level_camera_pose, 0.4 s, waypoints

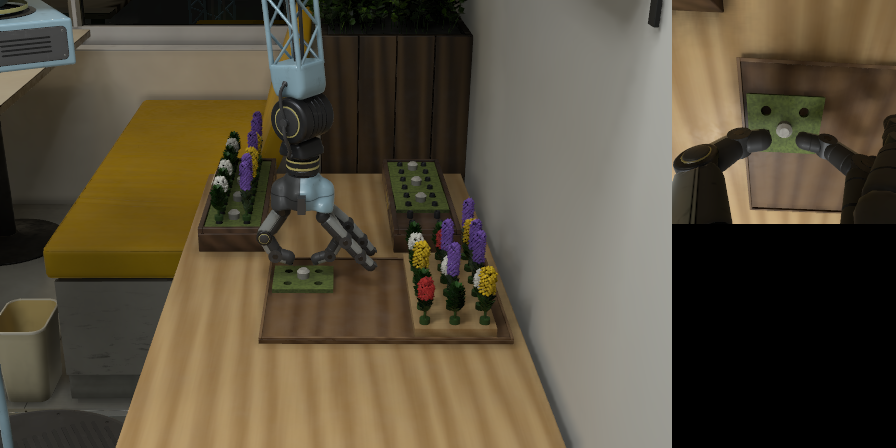R -59 733 1535, -1 100 0, 100 1 0, 29, tips 0 -27 158, 30 124 157, 0 25 160, -30 123 159. Base. Camera 780, 0 39 92, 100 0 0
R485683634499600500600501500029t500500500i500500500m500500500r500500500 B500500500

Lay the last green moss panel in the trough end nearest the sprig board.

R486686633499600500600501499021t500505500m500495500r500503498
